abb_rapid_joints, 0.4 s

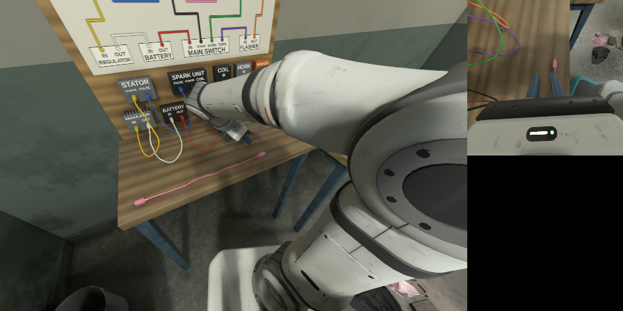R joints -32 -5 118 -40 73 106, 434 68 912, 32 -54 -78, -87 -50 -1, 20. Torso joints 221. Base. Camera 5 144 1255, 71 -5 -70, -7 -100 0
MoveAbsJ [-31.8,-5.4,117.7,-40.4,73.5,105.8], vmax, fine, tool0;
g_MoveTo 19.8;
Set_torso [220.7];
Set_base [0.0,0.0,0.0];

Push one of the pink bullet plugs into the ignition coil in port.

MoveAbsJ [-27.0,-3.9,122.9,-40.9,70.5,112.4], vmax, fine, tool0;
Set_base [-0.1,0.0,0.0];
